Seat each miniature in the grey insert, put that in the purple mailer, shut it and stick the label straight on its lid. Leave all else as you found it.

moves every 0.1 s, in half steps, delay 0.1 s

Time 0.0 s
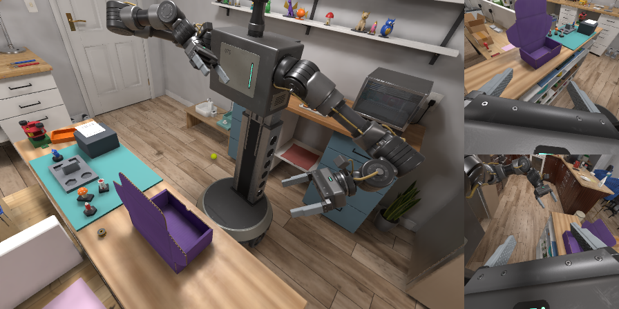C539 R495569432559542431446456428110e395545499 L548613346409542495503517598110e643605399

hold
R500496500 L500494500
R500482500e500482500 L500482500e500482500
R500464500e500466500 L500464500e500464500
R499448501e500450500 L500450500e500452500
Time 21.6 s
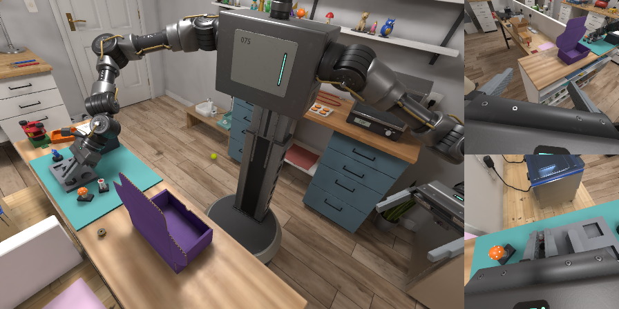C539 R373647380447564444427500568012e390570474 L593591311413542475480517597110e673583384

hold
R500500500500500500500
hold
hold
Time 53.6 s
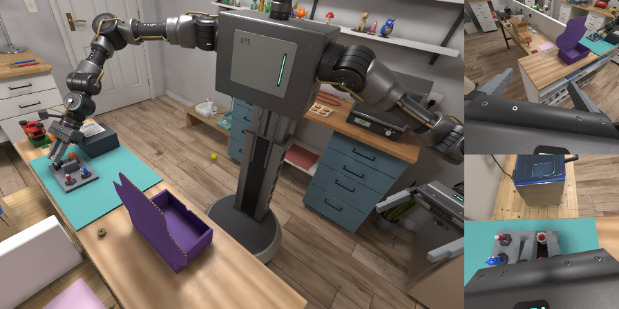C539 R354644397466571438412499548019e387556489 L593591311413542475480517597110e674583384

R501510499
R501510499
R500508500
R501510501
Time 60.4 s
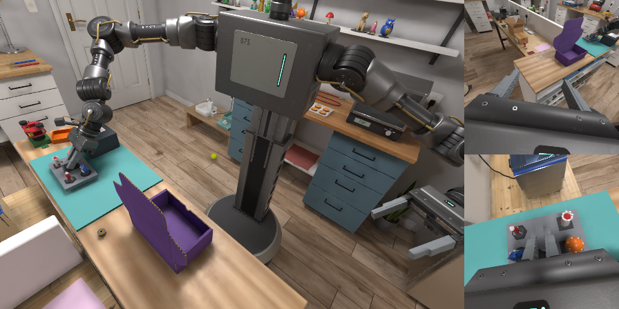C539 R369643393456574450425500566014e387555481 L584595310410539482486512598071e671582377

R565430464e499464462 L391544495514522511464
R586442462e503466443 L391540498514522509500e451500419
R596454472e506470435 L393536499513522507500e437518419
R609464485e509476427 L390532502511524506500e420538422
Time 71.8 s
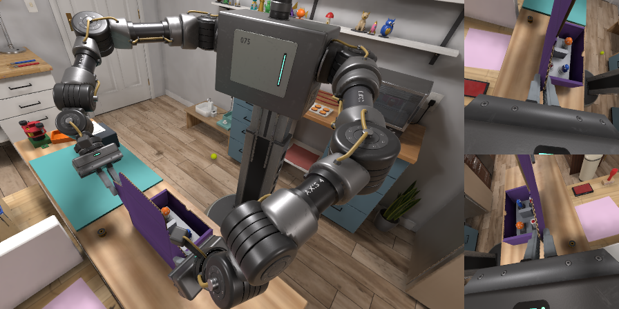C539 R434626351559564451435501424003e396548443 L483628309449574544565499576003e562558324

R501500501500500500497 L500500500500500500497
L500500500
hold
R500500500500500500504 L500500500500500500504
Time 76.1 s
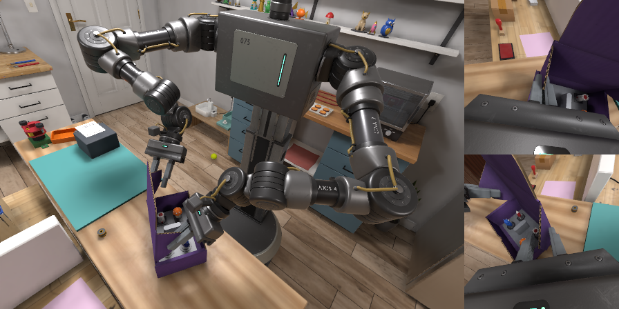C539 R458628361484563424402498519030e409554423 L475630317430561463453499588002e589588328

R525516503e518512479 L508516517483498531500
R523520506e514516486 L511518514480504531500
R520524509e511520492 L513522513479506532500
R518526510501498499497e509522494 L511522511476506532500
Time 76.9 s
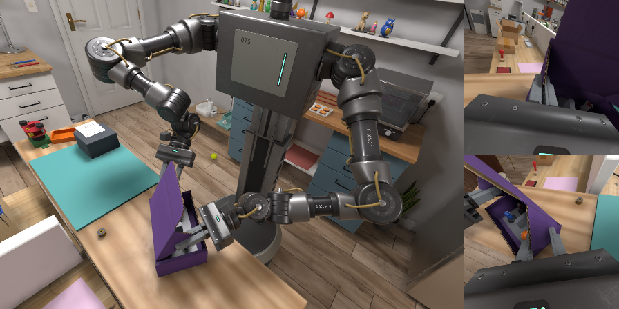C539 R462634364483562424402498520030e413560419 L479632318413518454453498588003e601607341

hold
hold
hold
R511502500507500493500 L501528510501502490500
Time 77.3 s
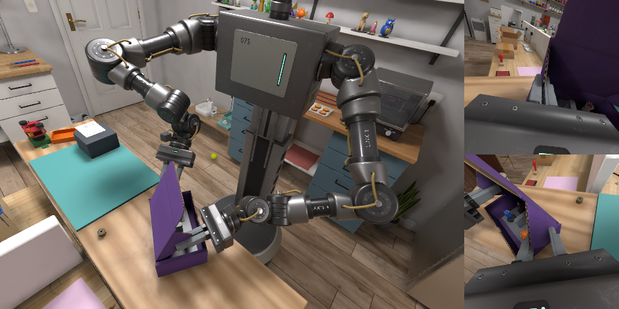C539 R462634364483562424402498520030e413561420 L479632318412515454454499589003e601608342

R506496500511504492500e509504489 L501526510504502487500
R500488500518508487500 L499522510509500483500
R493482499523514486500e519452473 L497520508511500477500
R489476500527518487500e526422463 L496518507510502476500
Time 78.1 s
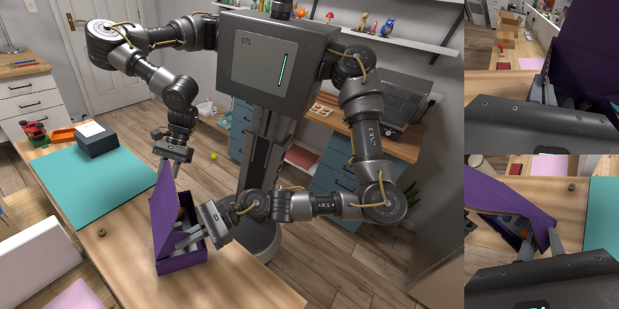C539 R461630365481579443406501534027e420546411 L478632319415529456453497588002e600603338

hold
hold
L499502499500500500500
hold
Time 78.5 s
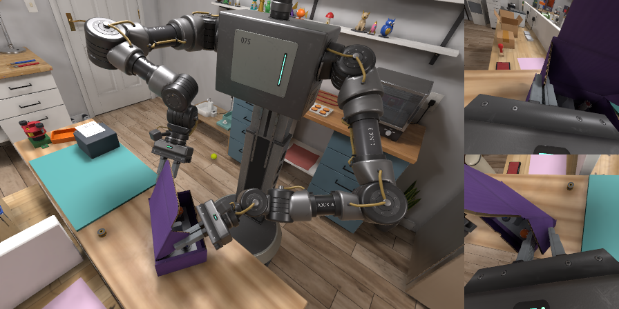C539 R460630365480580443406501534027e420546411 L478632319415529456454496588002e600603338

hold
hold
R500500500
hold
R500498500504502499500 L499498499500500497500
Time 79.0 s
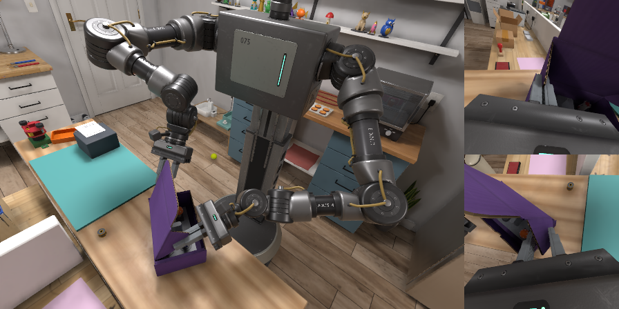C539 R460630365480580443406501534027e420546411 L478632319415530457454496589002e600603337

R499496499508506497500e510474493 L497494497500500494500
R497492497513508496500 L497490494499498493500
R496492499514508497500e514458492 L496488493499498493500
R496490501520510497500e520452489 L496490496500500492500
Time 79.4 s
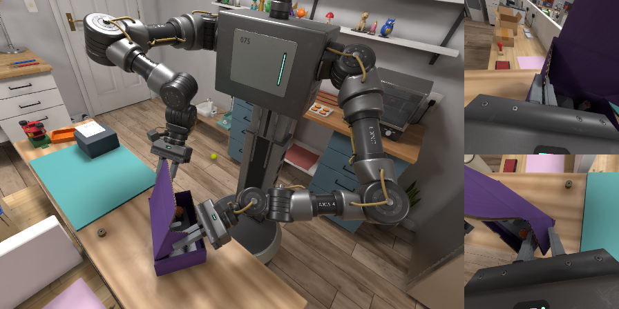C539 R460629365480584449407501538027e421540410 L477631318416533457453497588002e600600336

R494486503525514497500e530438485 L494490497501502490500
R494482503531516497500e533442485 L496492496501502493500
R494484503533516499500 L497496497501502493500
R494484503528512500500 L499498496500502494500
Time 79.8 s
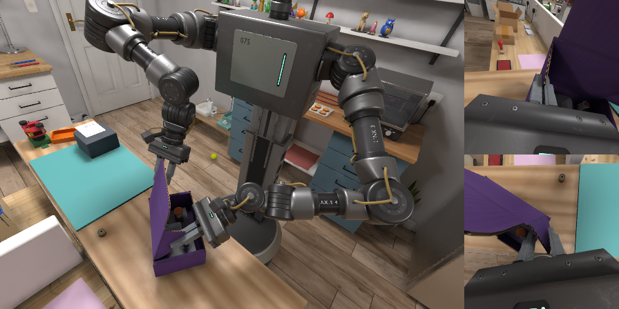C539 R458626365477592469412494547027e427530407 L476630317418539459455498589002e598597333

R497488503520508500500e521476490
R497494503511506500500e520476492
R497498503 L499498501499500499500
Re511486497
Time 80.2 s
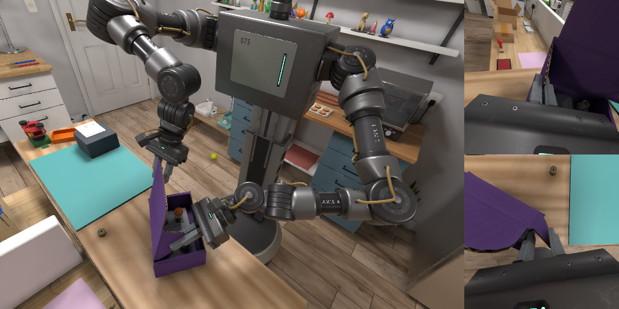C539 R458625365476595479414489550027e431526405 L476630317418541460455499590002e598596333

hold
hold
hold
hold
R501500501503496506500
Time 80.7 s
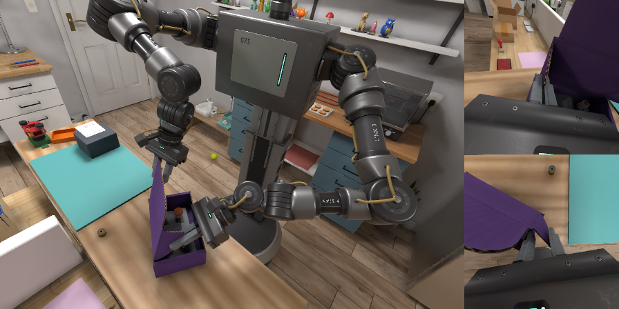C539 R458625365476595479414489550027e431526406 L476630317418541460456499590002e598595333

R501500501504492510500
R504500501504490513500
R504500501503492511500
R501500501500494508500
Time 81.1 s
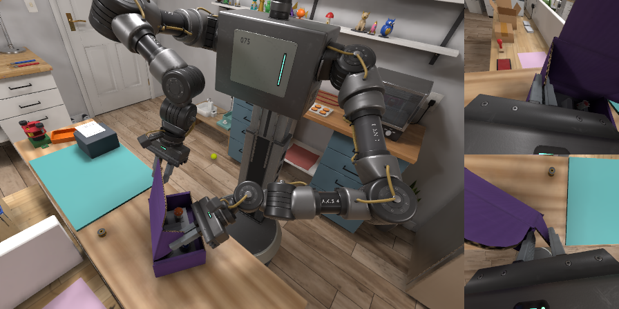C539 R458625366471594480413483545027e436525403 L476630317418541460456499590002e598596333

hold
hold
R500500500500500500496
hold
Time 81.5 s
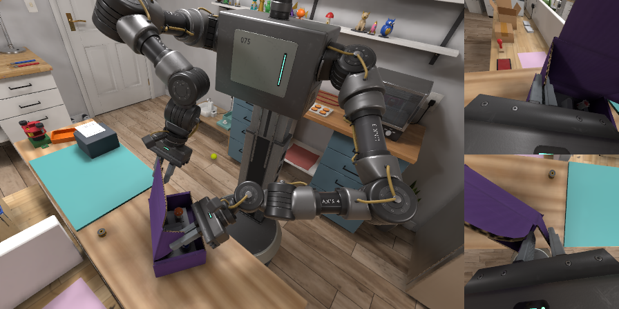C539 R458625366469593479412481544027e436525402 L476630317418541460456499590002e598595333

hold
R501500501500500500496
hold
R500500500500500500496
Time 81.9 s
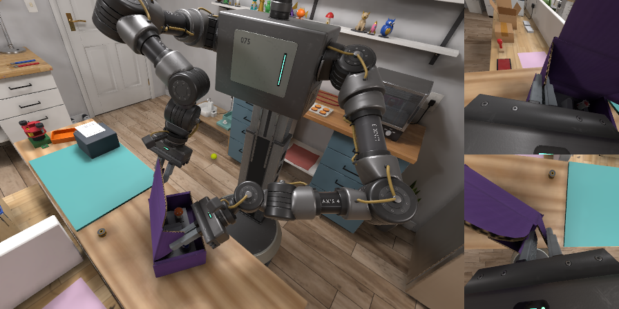C539 R458625366469593479412480544020e437525402 L476630317418541460456499590002e598595333

hold
R500500500500500500496
hold
R500500500500500500497
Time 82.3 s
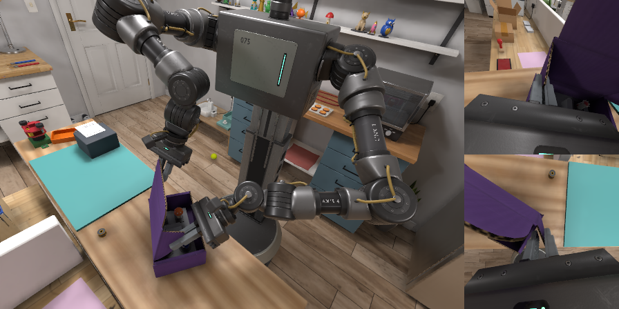C539 R458625366469593479412480544012e437525402 L476630317418541460456499590002e598595333

hold
R500500500500500500497
hold
R501500501500500500497
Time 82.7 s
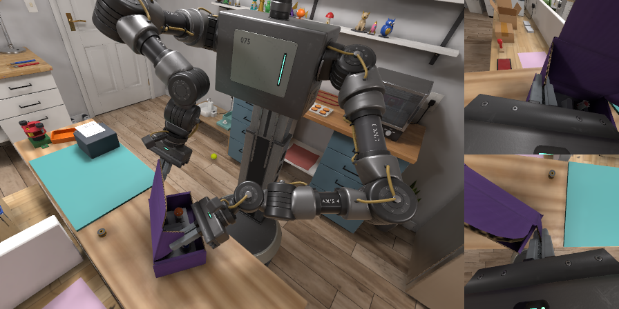C539 R458625366469593479412480544003e436525402 L476630317418541460455499590002e598596333

hold
hold
R500500500501500501506
hold
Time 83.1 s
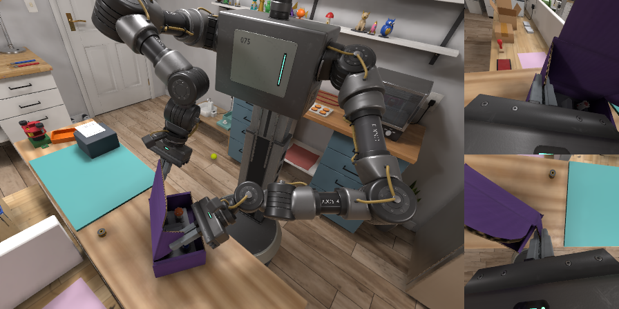C539 R458625366470593479412481544002e436525403 L476630317418541460455499590002e598596333

hold
hold
hold
R497500497500506497500 L499498501500498497500
R496500496500514494500 L497496500503498494500
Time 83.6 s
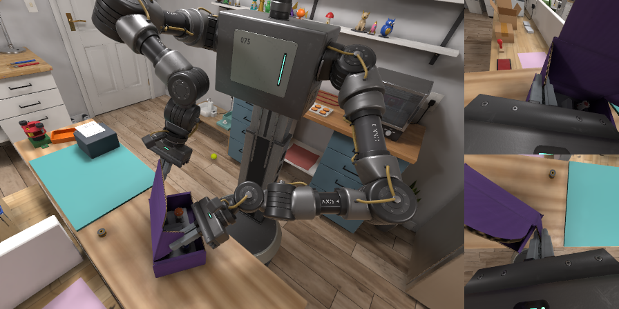C539 R458625366470593479412481544003e436525403 L476630317418541460455499589002e598596333

R492498494499524490500 L494494503506496492500
R489498491496530487500 L494494503507496490500
R486498489496536487500 L494494503506496492500
R487500487494538489500 L497494503506498492500
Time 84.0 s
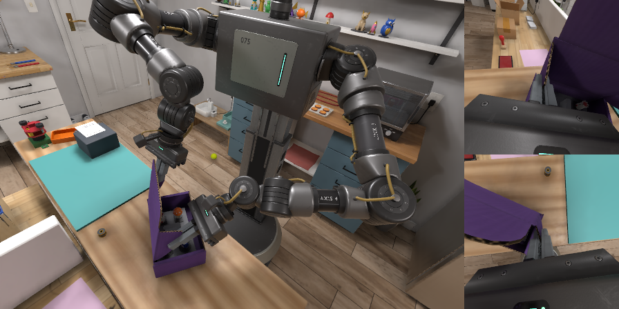C539 R456624364474595482421490560003e432526405 L475629317422548459452499588002e595593331

R490500487494540491500e501504499 L499494501503498494500
R493500487494540494500 L501496504501500496500
R493502487494540497500 L501498504501500499500
R496502487492540500500e521498487 L503498506499500501500
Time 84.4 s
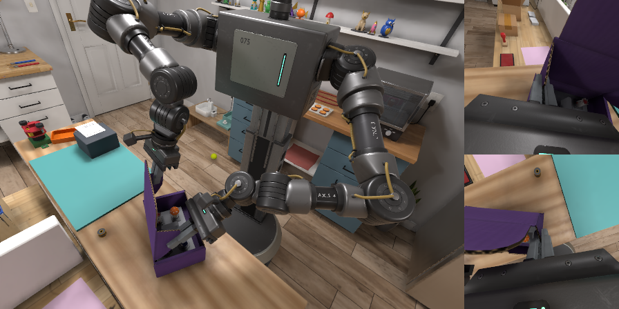C539 R455624361475596485441497581003e432527405 L475629317425551458451500587002e593592330

R501506493487536507500e537490480 L504502507497500508500
R508508497486528514500 L507506507493502516500
R514514503484518524500 L511512509489504525500
R518518507484508532500e589506457 L514514509486504531500
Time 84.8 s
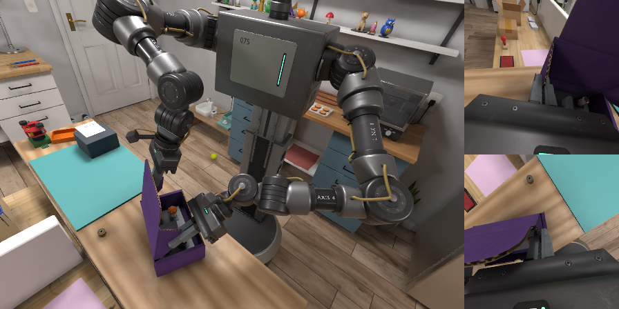C539 R456626361466592482456501590003e439527401 L476630318421542456452500587002e596597333

R520520509483500537500e609502454 L516516507483502534500
R517520509484498535500e611512458 L516514507483502531500
R511518509487498530500 L513512507484502527500
R507514507490498521500 L508508506489502520500
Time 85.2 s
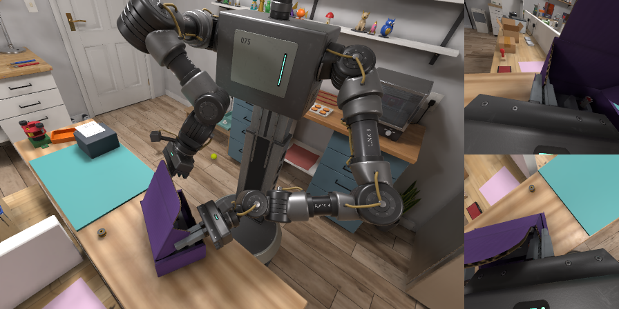C539 R459629362447580473455501589003e458528393 L479633319414519454453500588002e600607341

R504510504496498513500 L504506504494502511500
hold
hold
hold
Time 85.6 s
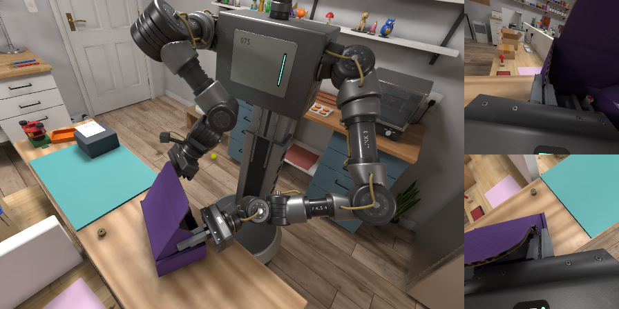C539 R460630362443577470455501589003e462530392 L479634319413514453453500588002e601609342

hold
hold
hold
R500500500500500500500
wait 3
R500500500500500500519
hold
hold
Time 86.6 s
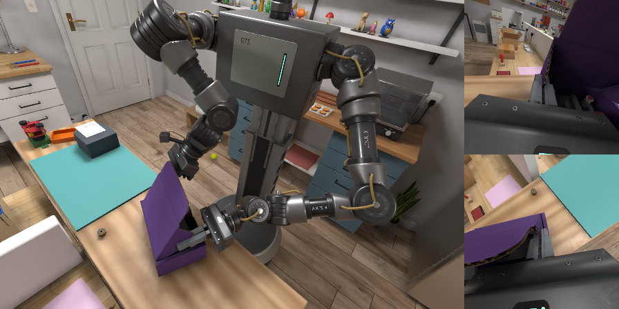C539 R460629362444577470455501589014e462530392 L479634320412514454453500588002e601608342

L500500500499500501500
L500500500
R503494506501500501500
R510486510e524484499
R521472516500496503500e537464500
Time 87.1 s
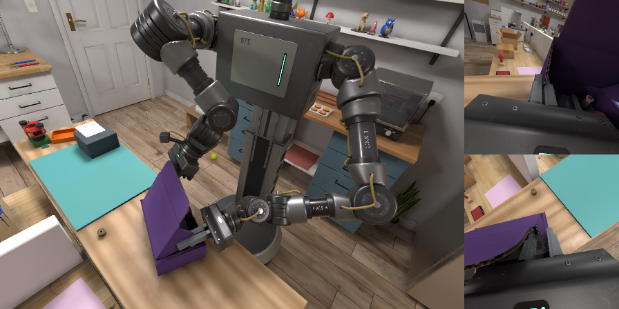C539 R460629363443577471455500589022e463529392 L479634320412514454454500589002e601608342

R527462521499494501540e535450504
R525462526499484501500
R514470523499474501500
R504480521499464501500 L500502500499500501500
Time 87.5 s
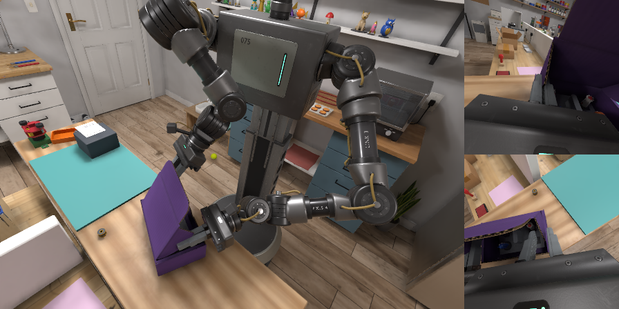C539 R465623367445576466448501586033e468521393 L479634320412514454454500589002e601609342

R500486520497460500500 L500502500497500503500
R500490520497458500500 L501504501496500507500
R503490520499458501500 L503506503494500508500
R501488521499458501500 L504506501494502508500
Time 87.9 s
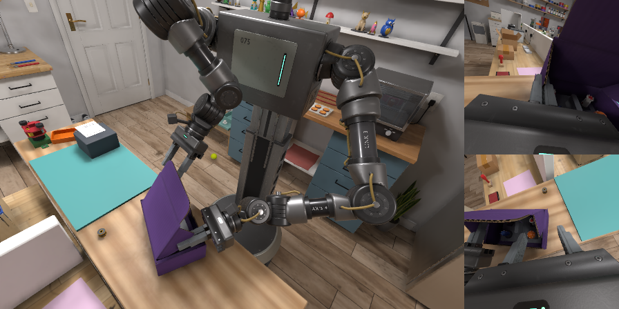C539 R465619371457575450425502566062e463518395 L480634320412510454454500589002e601610344

R501488521499458501500 L504508501494502508500
R501488521497458500500 L503510503494502508500
R501490521497458500500
R500488517497458500500 L501512501
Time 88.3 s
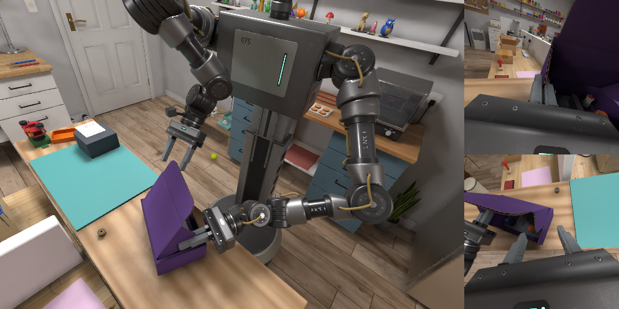C539 R466617375470574440411502546062e454517397 L480634320411504455455501589002e601611345

R499488510499458501500 L501512501499500501500
R499484501499458501500
R496482496500458500500
R493478493501458501500e307572635
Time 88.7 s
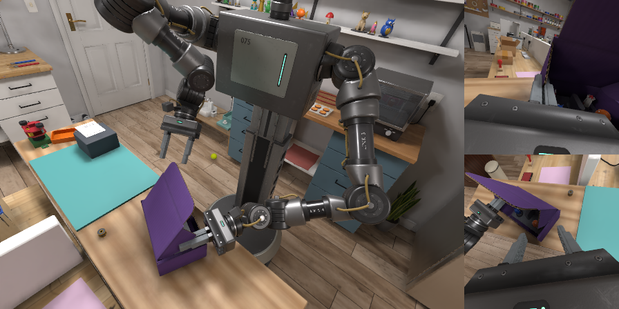C539 R466615376488573433402501519062e427522410 L480635320411503455455501589002e601612346

R490476490501458501500e335574646
R493476490500456500500e373570634
R494476489500456500500
R496476490500456500500
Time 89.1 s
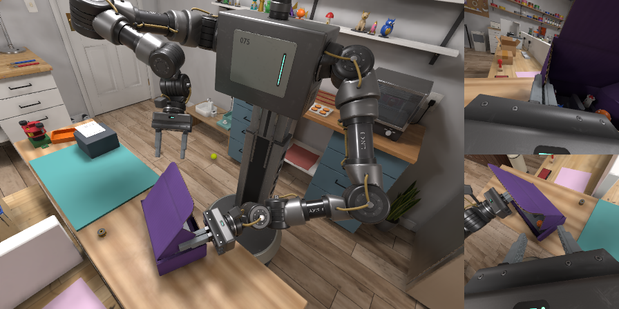C539 R464611375505574433400500492062e401535434 L480635320411504455455501589002e601612345

R496476490501456499500
R500474477503460500500
R503470460503466500500
R512462432506474500500
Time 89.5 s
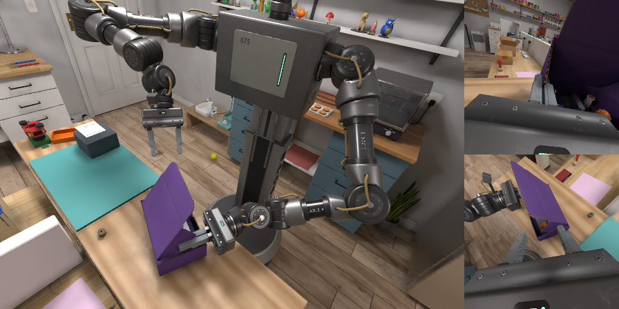C539 R463606372522575438406499465062e395538445 L480635320411504455455501589002e601612345

R517460412508482503500
R525466397508488503500
R527484394507494504500e557476413
R530510403504496501500e554494421
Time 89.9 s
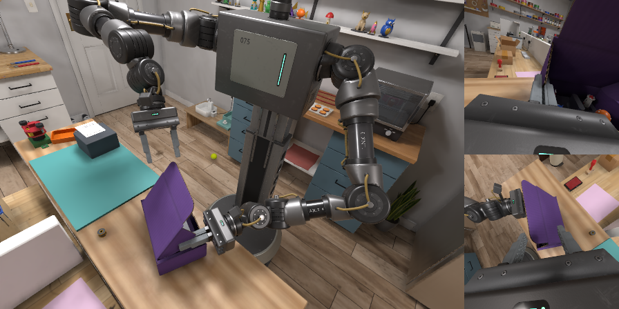C539 R467599352528579445411500454062e403532432 L480635320411504455455501589002e601612345

R532532421e548514432
R531550452e534538449
R528558480e520542469
R520566497
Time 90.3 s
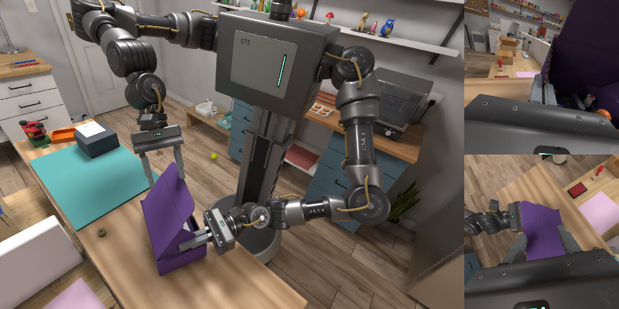C539 R473605342530580447412501452063e410536421 L480635319411504454454501589002e601612345

R510576499
R496576493
R487568493
R484552496
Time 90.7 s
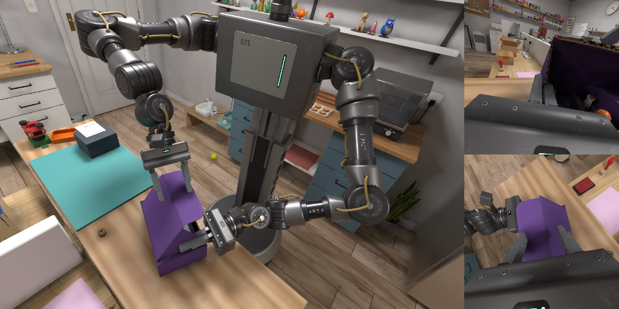C539 R475619341530579447412501452062e411545420 L480635319411503454454501589002e601613345

R486538497
R490524499
hold
hold
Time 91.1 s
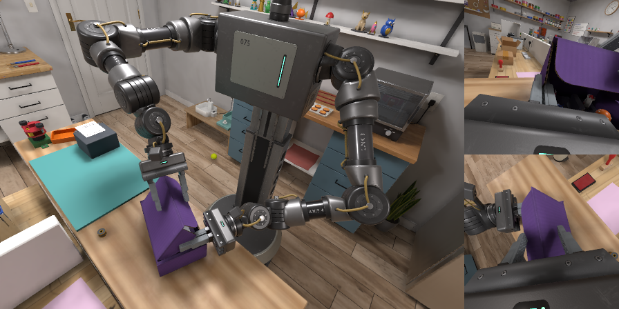C539 R473623340530579446412501453062e411549420 L480635320411503454454501589002e601613345

R497506503500502503478
hold
hold
R499502501500500500500
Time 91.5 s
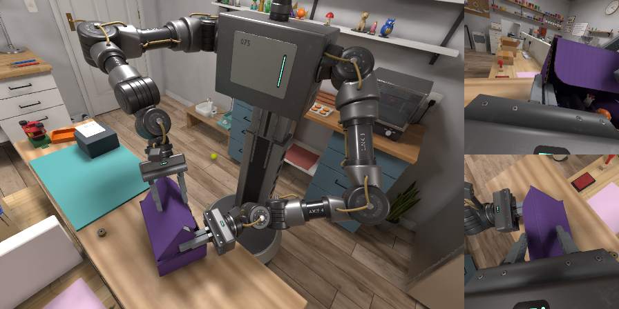C539 R473623341528579446411500453044e411549420 L480635320411504455455501589002e601613345

R503502503500500500497
hold
hold
L500500500
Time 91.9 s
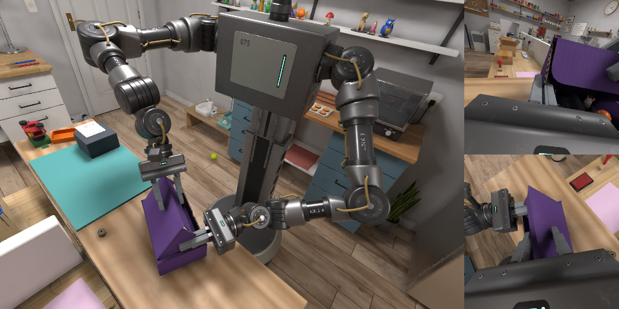C539 R472623341528579446411499454041e411549420 L480635320411503455455501589002e601613345

hold
hold
L500500500500500500513
hold
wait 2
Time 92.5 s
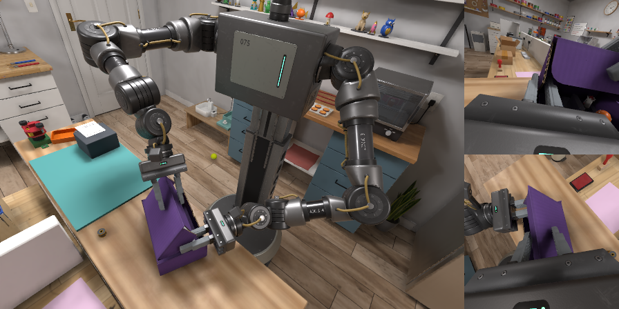C539 R473623341528579446411499454041e411549420 L480635320411503455455501589015e601613345

L504500501
L517498509
L534496517
L559494529
L573494531
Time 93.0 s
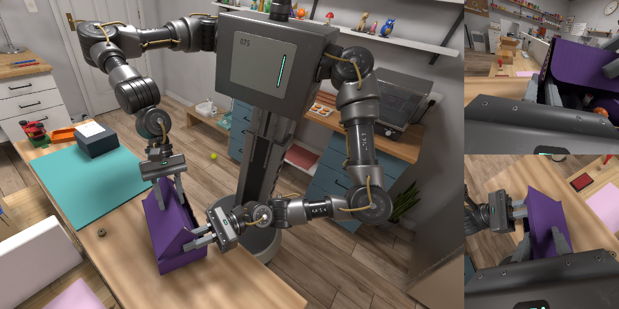C539 R473623341528579446411499454041e411549420 L484635322411504455455501589015e607612346

L582492520e572478507
L576486498500502500500
L561482468500504497500
R501504501499500501500 L540480452500510494485
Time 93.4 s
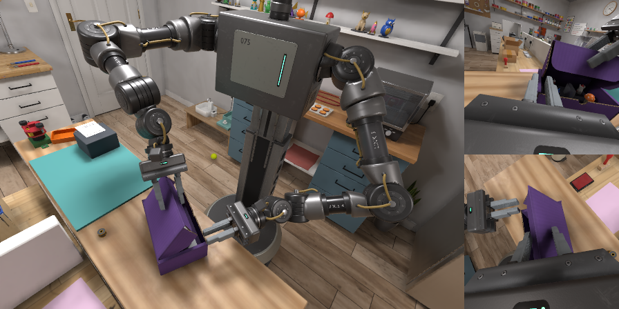C539 R473623341528579446411499454041e411549420 L499633325411504455455501590015e620606346

R506510503496500507500 L513478456497520489500
R510516504493500516500 L493482470497528483500
R514524509489500525500 L482484479497534477500
R517530509484500532500 L479486482499536476500
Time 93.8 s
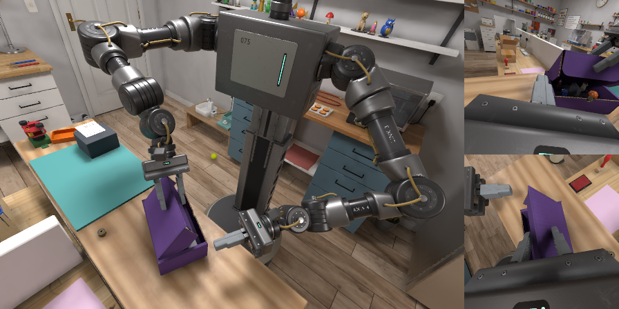C539 R474625342522579443412491454040e413549418 L501629318406511468468505595000e624594338

R517534509483500534500 L480488483497536475500
R514536509483500534500 L479486484497536475500
R511534506483498534500 L480486483497536475500
R508534506484498532500 L480484483497538475500
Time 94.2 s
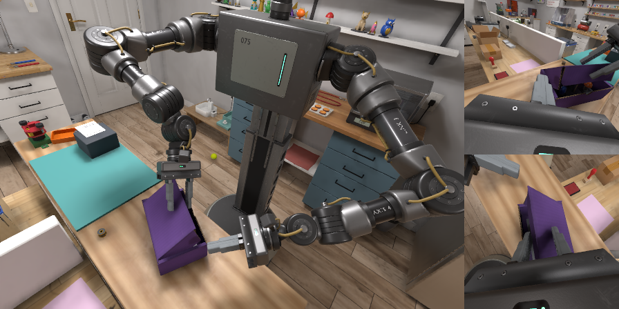C539 R477630343505575433417467456040e420553411 L498626314404526490493511599000e621581330

R507526504489500525500 L480486483497538475500
R503520503491500517500 L480486483499536476500
L482486484499536476500
R499506501 L485484487496536476500
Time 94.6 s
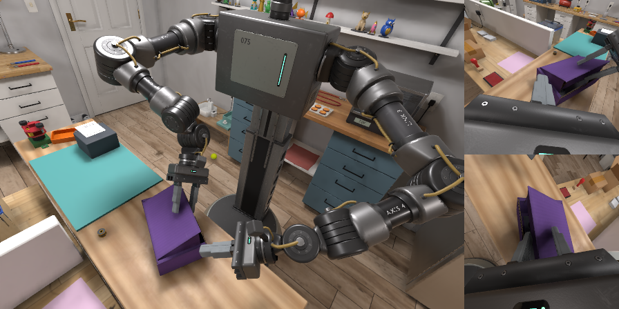C539 R479635344494569428423451459040e426556407 L494624311410541513519511598000e611571324

R497502500500500500500 L486484491496536476500
L490488499496536476500
L496490504497536475500
L499492510497536475500
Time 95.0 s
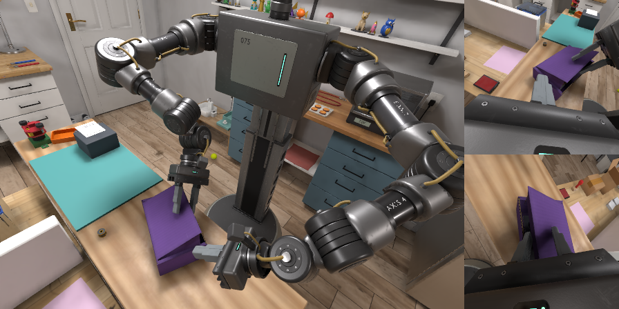C539 R479635344494568427424450459040e426556407 L492621310423554532543509590000e597560320

L501492513497534477500
L501494513496532479500
L503494508497524483500
L501494507499518487500
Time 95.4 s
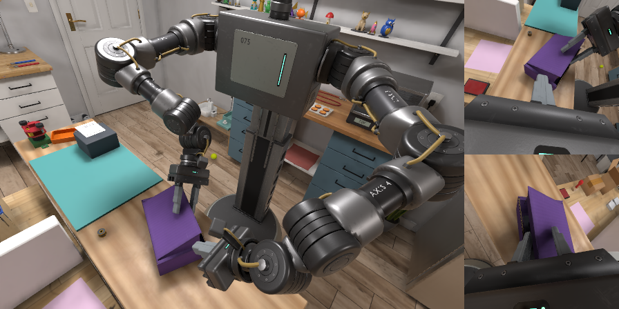C539 R479635344494568427424450459040e426556407 L492619312440565546563502578000e583550319

hold
L500500500500504497500
L500502500
hold
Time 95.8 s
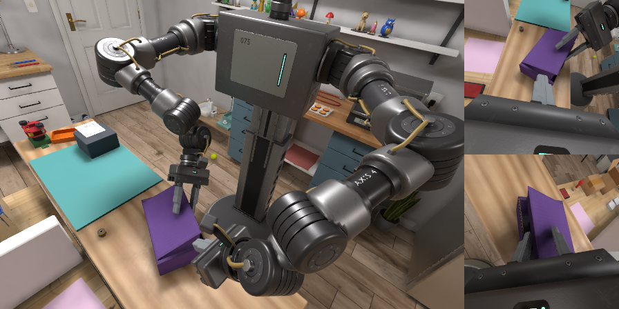C539 R479635344494568427424450459040e426556407 L493619313446568549567500574000e580548319

hold
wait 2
R499502501503502494500
R501500501507502487500
R503500503513502476500
